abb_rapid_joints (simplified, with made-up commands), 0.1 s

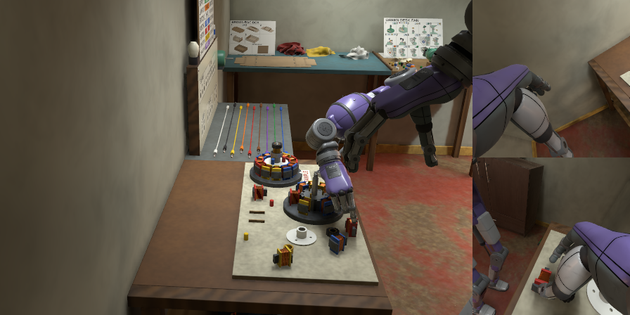R joints 54 53 -68 84 113 -70 -66, 343 -193 74, -34 9 -94, 8 99 7, 25, tips 15 19 125, 15 75 126, 6 44 74, -10 40 66. L joints 88 65 -50 124 71 -96 51, 420 242 415, 0 0 -100, -100 0 0, 96, tips 15 12 123, 21 -106 124, 4 -106 125, -13 -107 122. Torso joints 531. Base. Camera 645 870 684, 0 -92 -39, -100 0 1
T_ROB_R: MoveAbsJ [54.3,53.1,-67.9,84.2,113.1,-69.9,-65.9], v10, fine, tool0;
T_ROB_R: g_MoveTo 25.0;
T_ROB_R: Set_thumb [14.7,19.2,124.7];
T_ROB_R: Set_index [14.7,74.7,125.8];
T_ROB_R: Set_middle [6.4,43.7,73.7];
T_ROB_R: Set_ring [-9.9,39.9,66.1];
T_ROB_L: MoveAbsJ [87.9,64.5,-49.7,123.9,71.4,-96.0,51.3], v10, fine, tool0;
T_ROB_L: g_MoveTo 96.0;
T_ROB_L: Set_thumb [15.1,12.0,123.1];
T_ROB_L: Set_index [21.1,-105.7,124.2];
T_ROB_L: Set_middle [4.0,-106.2,125.3];
T_ROB_L: Set_ring [-12.5,-106.9,121.5];
Set_torso [530.5];
Set_base [0.0,0.0,0.0];

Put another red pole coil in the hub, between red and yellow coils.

T_ROB_R: MoveAbsJ [54.2,53.0,-67.9,83.9,113.1,-69.9,-66.1], v20, fine, tool0;
T_ROB_R: g_MoveTo 23.5;
T_ROB_R: Set_thumb [14.7,21.3,124.7];
T_ROB_R: Set_index [14.7,72.1,125.8];
T_ROB_R: Set_middle [6.4,43.9,73.5];
T_ROB_R: Set_ring [-9.9,39.9,65.6];
Set_base [0.0,-0.1,0.0];
